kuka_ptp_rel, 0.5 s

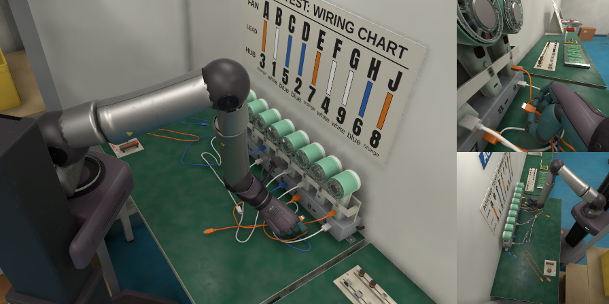R joints 71 71 14 101 41 -51 31, 283 -505 14, 44 -41 -80, -69 -72 0, 4, tips 18 33 107, 18 59 109, 7 45 62, -10 42 56, -22 42 51. Torso joints 780. Base. Camera -459 -472 901, 73 17 -66, 24 -97 1

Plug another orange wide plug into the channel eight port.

PTP_REL {A1 -1.39, A2 0.83, A3 -0.12, A4 -3.07, A5 1.40, A6 0.75, A7 -1.95}
GRIP(0.0)
